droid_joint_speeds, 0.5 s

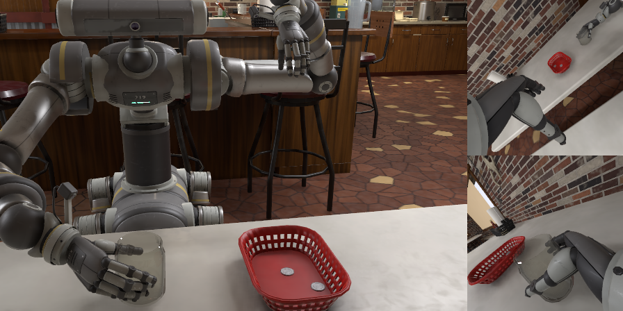R joints 111 23 -59 59 117 -40 12, 899 7 794, -20 90 -39, 98 22 0, 77, tips 13 -7 104, 17 88 105, 4 77 106, -11 79 103, -24 76 92. L joints 25 82 88 135 106 -111 40, 480 356 1036, 0 0 -100, -100 0 0, 81, tips 13 10 103, 18 -89 104, 3 -89 105, -11 -90 102, -24 -88 86. Torso joints 30. Camera 1521 44 1191, -93 16 -33, 17 99 0

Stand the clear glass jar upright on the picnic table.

[0.00, 0.00, 0.00, 0.00, 0.00, 0.00, 0.00, 0.00, 0.001, -0.026, -0.010, 0.003, 0.026, -0.014, 0.001, 0.033, -0.005, 0.001, 0.032, -0.006, -0.001, 0.025, -0.013, 0.00, 0.00, 0.00, 0.00, 0.00, 0.00, 0.00, 0.00, 0.000, 0.000, 0.000, 0.000, 0.000, 0.000, 0.000, 0.000, 0.000, 0.000, 0.000, 0.000, 0.000, 0.000, 0.000, 0.000]
